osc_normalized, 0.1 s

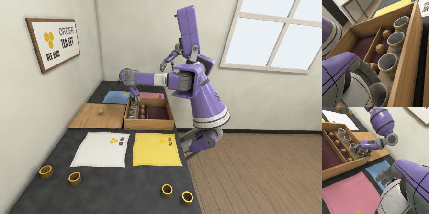R 365 -260 283, 0 0 -100, 53 85 0, 96, tips 15 -12 123, 21 106 124, 4 106 125, -13 107 122. L 472 104 62, 0 0 -100, 97 -24 0, 46, tips 15 -14 124, 24 -75 126, 6 -75 125, -10 -43 55. Base. Camera -171 985 648, 36 -79 -49, -88 -46 10

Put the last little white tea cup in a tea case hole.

[0.000, 0.000, 0.000, 0.000, 0.000, 0.000, -1.00, 0.000, 0.000, 0.000, 0.000, 0.000, 0.000, 0.000, 0.000, 0.000, 0.000, 0.000, 0.000, 0.000, 0.000, 0.000, 0.000, 0.000, 0.000, -0.01, 0.000, 0.015, 0.001, 0.001, -0.013, 0.004, 0.000, 0.000, 0.000, 0.000, 0.000, 0.000, 0.000, 0.000, 0.000]
